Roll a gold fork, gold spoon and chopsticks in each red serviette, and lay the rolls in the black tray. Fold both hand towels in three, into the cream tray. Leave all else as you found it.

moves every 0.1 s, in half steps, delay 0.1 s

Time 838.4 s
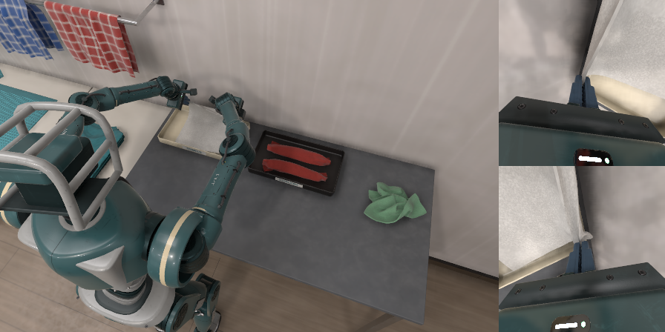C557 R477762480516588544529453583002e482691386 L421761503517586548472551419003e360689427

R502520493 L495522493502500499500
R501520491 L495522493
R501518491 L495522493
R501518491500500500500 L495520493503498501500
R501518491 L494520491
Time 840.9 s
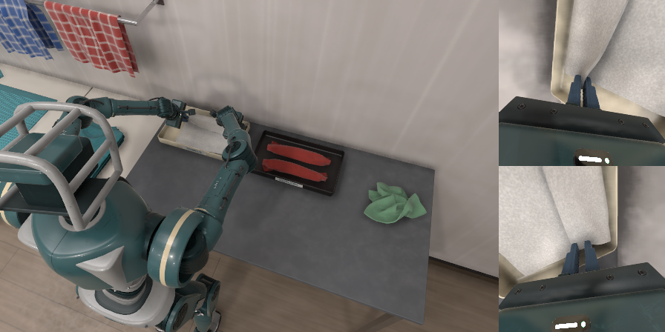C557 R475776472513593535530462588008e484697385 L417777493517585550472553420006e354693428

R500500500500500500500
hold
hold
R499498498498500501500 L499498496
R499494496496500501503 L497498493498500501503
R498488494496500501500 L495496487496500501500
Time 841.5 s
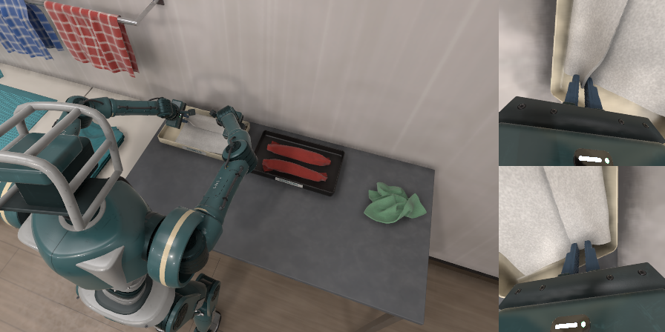C557 R475776472512593535530463588012e484696385 L417777493517585550472553420012e353692428

R497486493494500502500 L495496481494500502504
R496484491493500503500 L494494479493500503500
R496482489493500503504 L493492477491500504504
R492482486491500504500 L493486477486500503500
R490484480489500504505 L494482474483500505505
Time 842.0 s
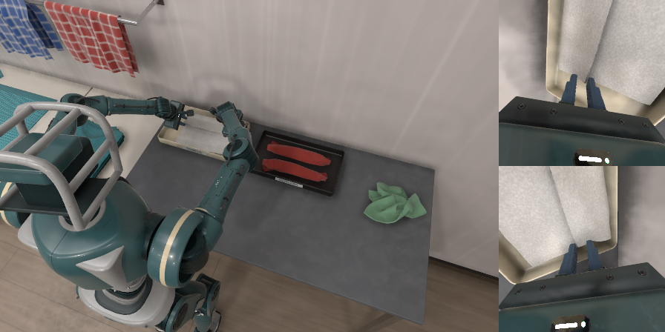C557 R474772470510595530531468590019e485694385 L416775488516588545471548417020e351690428

R487482477487502505500 L498478473480500508500
R483482474483502507504 L499476470476500510503
R481486473483500505500 L503478469473500508500
R481492473484500504500 L502486467473500508500
R478496470485500506500 L502494463476502510500
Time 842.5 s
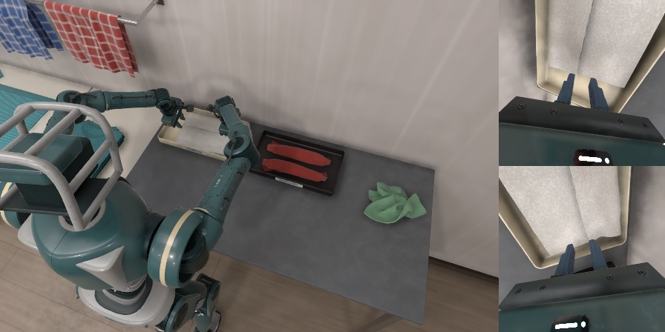C557 R470768463506598517532482593028e486691385 L415769480509596526469528409028e351687428

R479502468485500506500 L501500459480500508500e513498501
R481504467487500505500 L500504457480500508500e511498500
R481506467487500505500 L500504457481500507503e509502501
R483506472489500504500e500494500 L501506463483500507500e507504502
R486504480493500503500 L502504471486500503500e509502501
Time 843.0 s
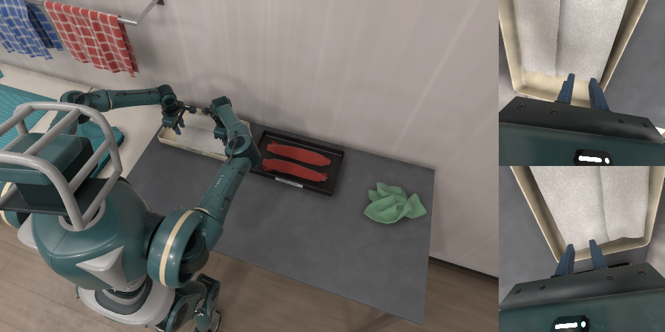C557 R465768454501600504533496594028e487690384 L416769469502600506467507406028e354687428

R491502488494500502500 L500502483e504500500
R498502494 L500500494498500501500
hold
hold
hold
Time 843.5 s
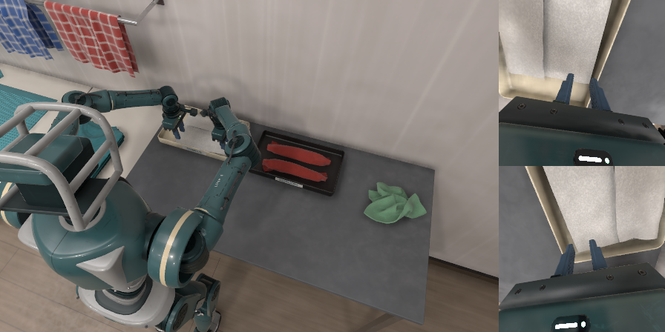C557 R463769452500600500533500595028e486689384 L416769465500600500467500406031e355687428

hold
R497510499 L505510502
R495520498 L509520505
R497524499 L508524503
R500522500 L503524501
R500522500 L500524500
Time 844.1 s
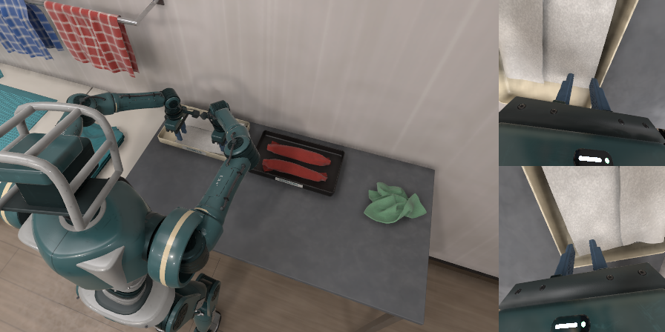C557 R462773451500600500533501594028e485692385 L417774466500600500467500406031e358691428

R500524500 L500522500
R500522500 L500522500
R500520500 L500520500
R500516500 L500518500
R500512500 L500514500
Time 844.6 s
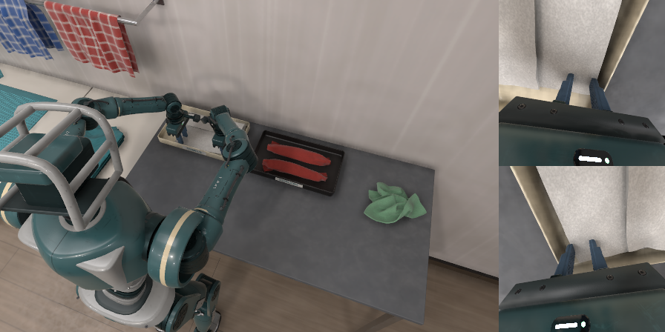C557 R462779451500600500533501594028e484696385 L417780466500600500467500406031e359695427

R500506500 L500508500
L500504500500500500497
hold
hold
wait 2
R501504502500500500496 L500504500500500500497
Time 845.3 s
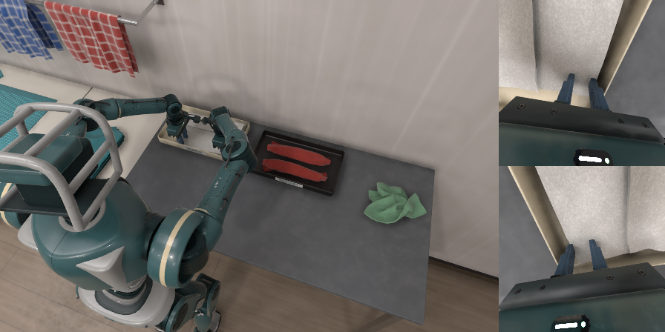C557 R462779451500600500533500595028e484696385 L417780466501600500467500406028e359695427

L500504500500500500497
hold
hold
R500504500500500500493 L499504503498500501492
R501504502 L500504504
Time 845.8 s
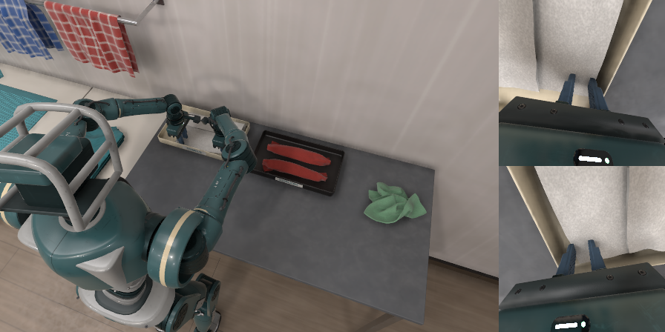C557 R462779451500600500533500595024e484696385 L417780466501600500467501406025e359695427

R501504504500500500494 L501504504500500500495
L501504504
R500504504500500500496 L501504504500500500495
hold
R501506504498500501497 L499504503500500500497
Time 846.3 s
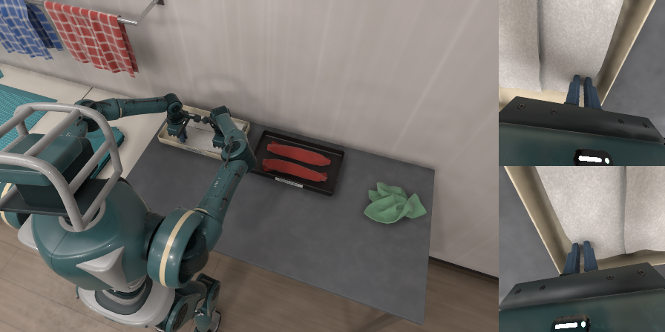C557 R462779452500600500533500595008e483697385 L417780467501600500467500406008e360696427

L500504504
R501504502500500500497
R501504504 L501504504
hold
hold
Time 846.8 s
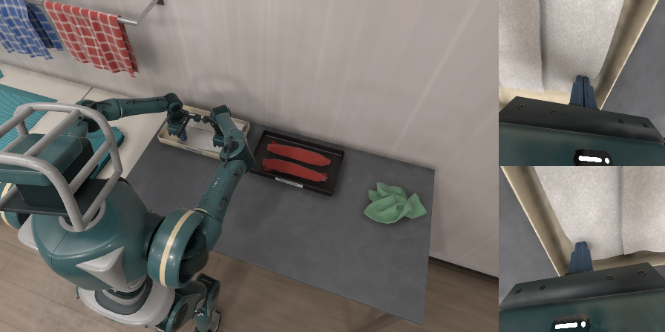C557 R462779453500600500533500595000e482697385 L418780467501600500467500406000e361696427

hold
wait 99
R502498499 L500498500
R502492499 L500492500
R500486500 L500484500
R500482500 L500480500
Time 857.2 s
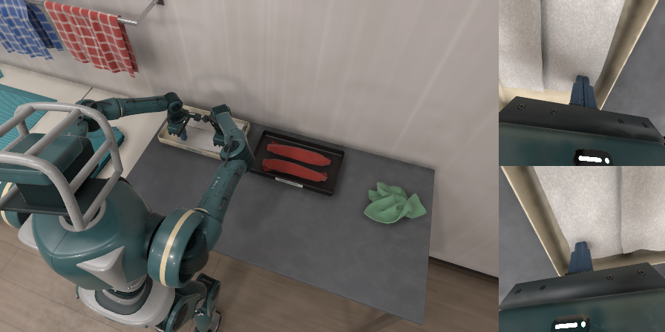C557 R463778453500600500533500595000e482697385 L418779467501600500467500406000e361696427

R500482500 L498482501
R500486500 L498486501
R500494500
L500498500
hold
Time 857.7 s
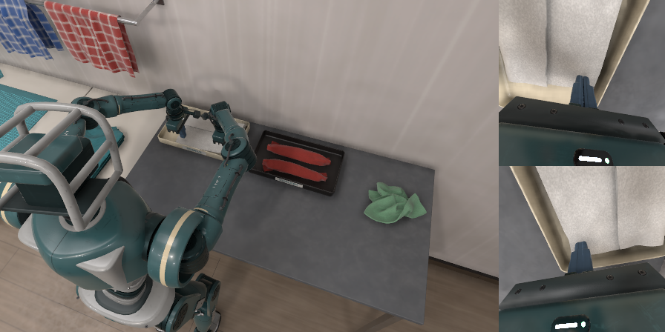C557 R463775453500600500533500595000e483694385 L418776468501600500467500406000e359693427

R500500500
R500500500500500500514 L500500500500500500509
R503500497500500500509 L496500501
R509498494500500500519 L494498500500500500513
R514498492 L490498502
R515498490500500500520 L488498503500500500511
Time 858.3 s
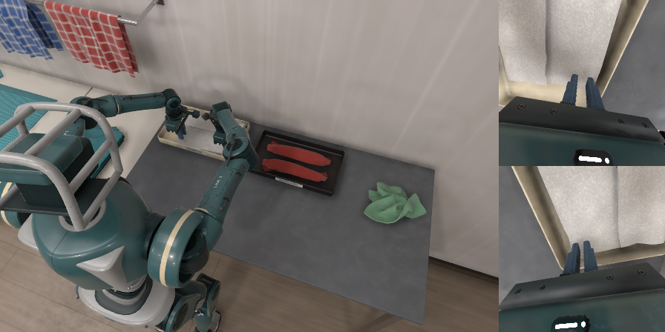C557 R464774452500600500533500595018e485694384 L416775468501600500467500406019e358693428

R515498490 L487498501
R513498490500500500509 L489498500500500500508e494488502
R513498490 L490498502e496488501
R512498493 L492498501e492498501
R509498494 L492500501e492502501
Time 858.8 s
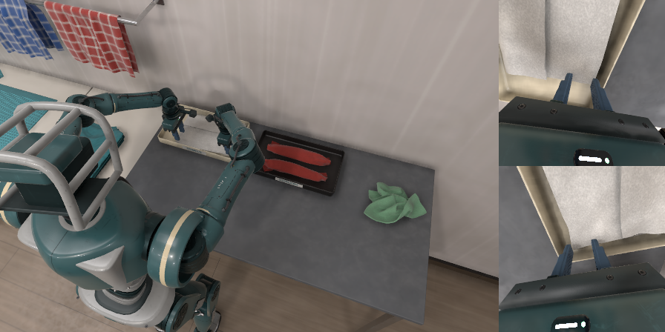C557 R468774450500600500532500595036e489692383 L414775468501600500467500406035e356691428

R505500496 L494500500
R503506497 L498504501
R501512497500500500503 L500512500500500500503
R500518500 L500520500
R501524502 L500524500
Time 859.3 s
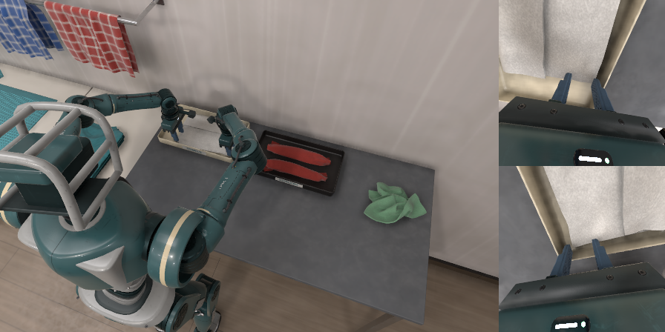C557 R469775449500600500533500595039e491692382 L413776468501600500467500406038e355692428

R500522500 L500524500
R500518500 L500520500
R500510500 L500510500
R500506500500500500497 L500504500501500502497
R500506500 L500506500
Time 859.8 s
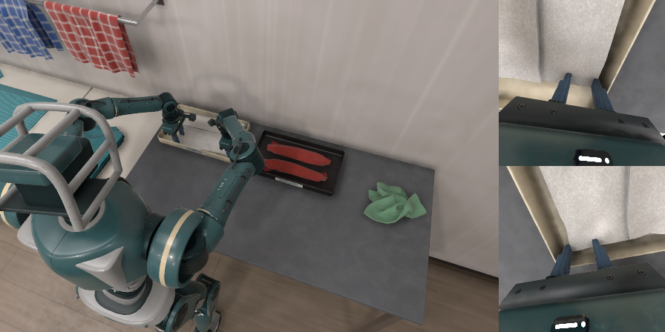C557 R469779449500600501533499595038e489695382 L412780468500600500467500405038e356695428

R500504500497500499490 L500504500498500501490
hold
R500506500500500500509 L500506500500500500510
hold
hold
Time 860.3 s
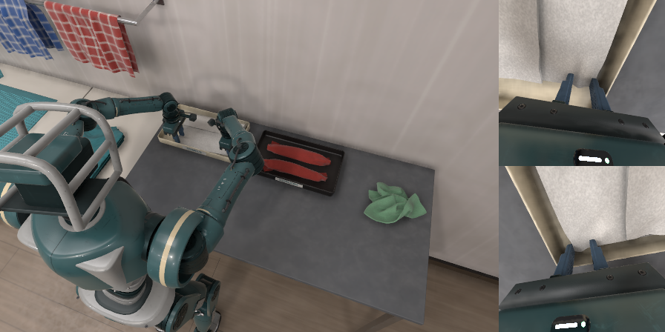C557 R469779449500600501533499594037e489695383 L413780468500600500467500406038e357695427

hold
R503506501498500501492 L499504503500500500492
R503506503 L500504504
R501506504497500499492 L500506506498500501492
R502504506 L500506506498500501492
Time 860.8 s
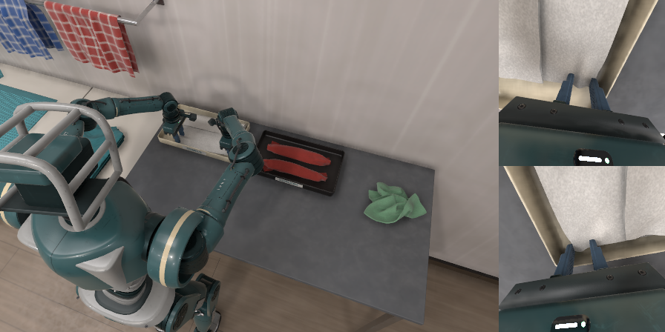C557 R469779450500600500533500594025e489696383 L413780469501600500467500406026e357695427

R502506506500500500492 L500504506500500500492
R503506507 L501506508500500500492
R504506505500500500493 L503506507500500500492
R502506506 L502504506500500500494
R502506506498500501496 L502504506501500502496
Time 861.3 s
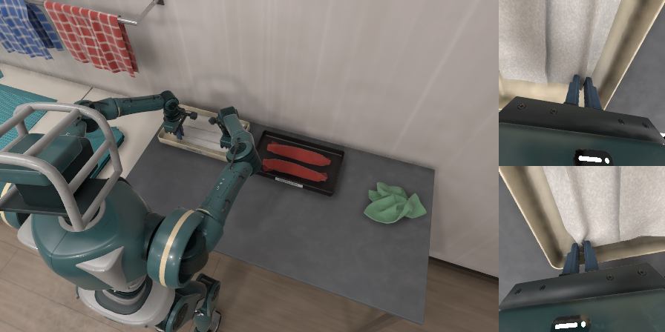C557 R470779451500600500533500595010e487697383 L413780470501600500467500405007e359696427

R504506505 L500506506501500502497
R503506503499500498497
hold
L499504503498500501497
R502506499500500500500
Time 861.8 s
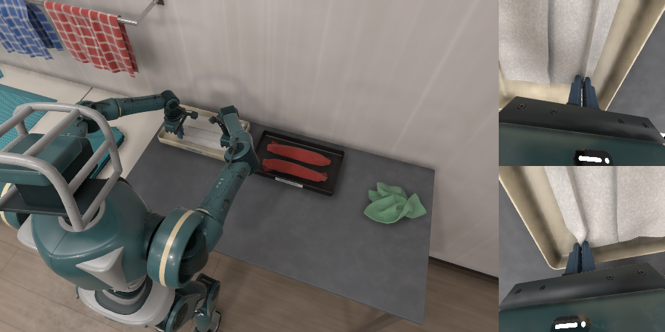C557 R470779452500600500533500594004e486697384 L414780471500600500467500406004e360697427

L499506503500500500500
R503506501
hold
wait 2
R501500502 L499500503
R501494504 L500494504
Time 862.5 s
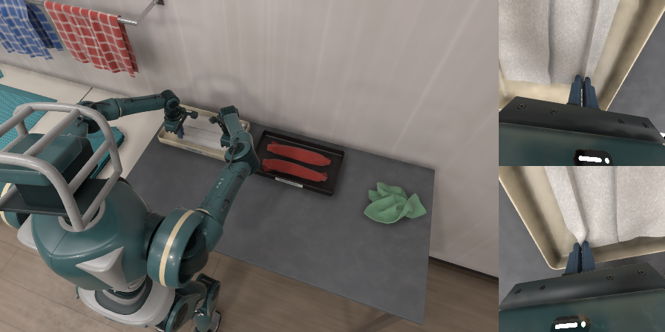C557 R470779452500600500533500594004e486697384 L414780471501600500467500406004e360697427

R502488506 L500488504
R502482506 L500482504
R502478506 L500480504
R502480506 L500482506
R503480507 L500484506
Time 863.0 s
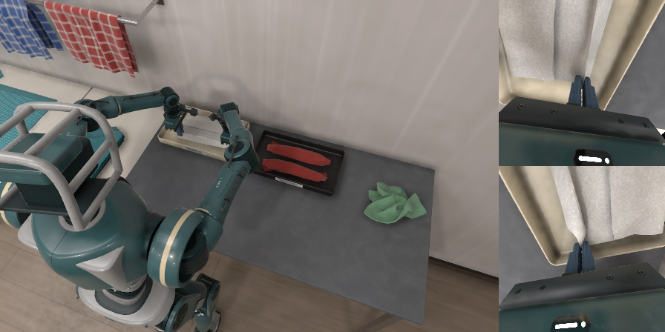C557 R470775454500600500533500594004e485695384 L414776473500600500467500406004e360695427

R503482507 L500484506
R504482509 L499484509
R504482511502500499500 L501486513502500499500
R503484514504500499500 L501486514504500499500e507488502
R506484515507500497500 L503486514504500500500
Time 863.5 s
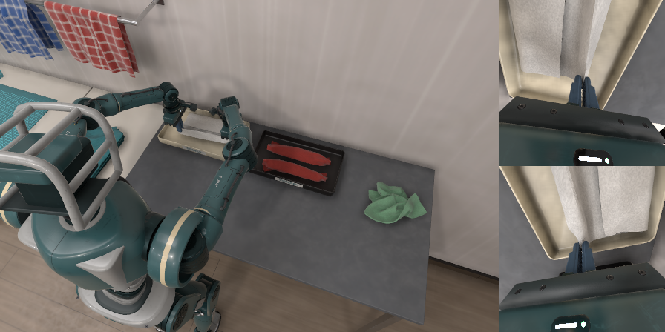C557 R471770456500600501533499594004e484694385 L414773475501600500467500406004e360694427

R507484519507500497500 L504486516506500500500
R507486519507500497500 L505488517506500498500
R505490519509500496500 L503492518506500498500
R505492519509498496500 L502496516506500498500
R507496519507498497500 L503498518506500498500
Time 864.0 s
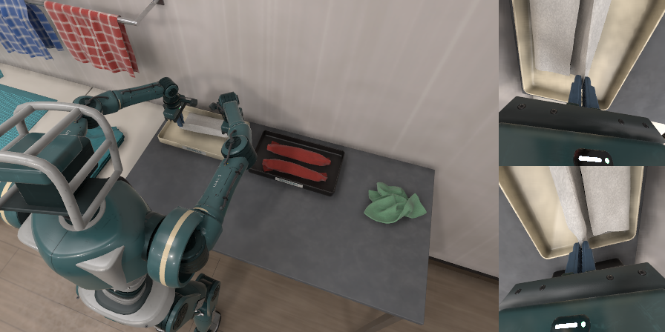C557 R472766461503600508533492594004e484692385 L415769479502600504467505406004e362692427

R506500521509500496500 L503500518506500500500
R506502521509500496500 L503502518508500499500
R508502520509500496500 L505500517507500497500
R508502520509500496500 L505500517506498498500
R507502519509500496500 L505502517506500500500
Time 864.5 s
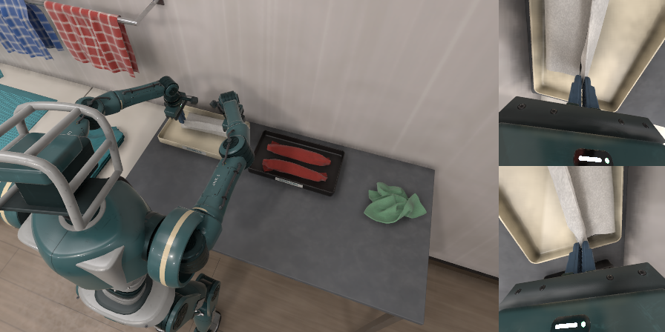C557 R474766466505599516532484593004e482693386 L416769484504599510467511406004e363693427

R505502519509500496500 L502504516506500500500
R505502519509500496500 L502502516506500498500
R507504519509500496500 L504504516507500497500
R507508519507500497500 L504506516507500497500
R507510519507500497500 L504508516508500499500
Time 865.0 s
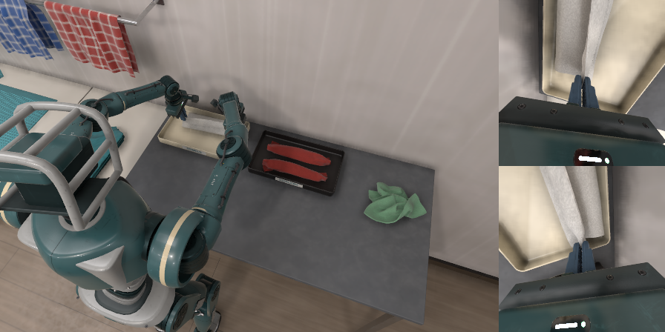C557 R475767472508597524532475591004e480694386 L417770488506599515468516407004e366695426

R505512517509500496500 L502510516508500499500
R507512517507500495500 L504512516506500498500
R506514515507500495500 L503512514506500498500
R503512514506500498500 L503510512506500498500
R504508511506500498500 L502506510506500498500
